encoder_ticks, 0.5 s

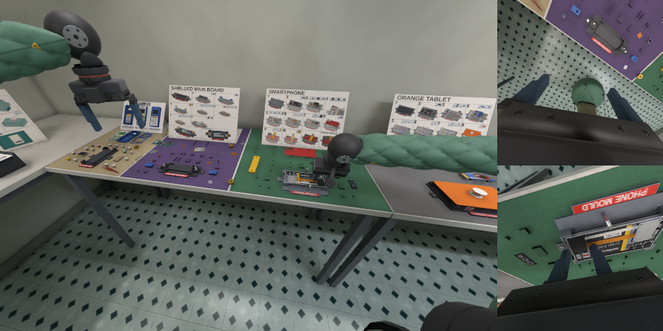R joints 116 78 -122 138 -115 78 84, 577 -388 39, 36 -13 -92, 34 94 0, 39. L joints 111 57 -89 113 -73 102 -122, 670 284 279, 0 0 -100, 0 -100 0, 110. Torso joints 538. Base. Camera 145 -16 488, 78 -14 -61, -17 -98 0
3365,2933,658,3622,742,2933,2998,39,3306,2700,1030,3338,1220,3205,659,110,538,0,0,2048

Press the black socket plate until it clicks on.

3385,2903,662,3535,999,2961,2893,0,3307,2700,1031,3337,1222,3207,659,110,535,0,0,2048
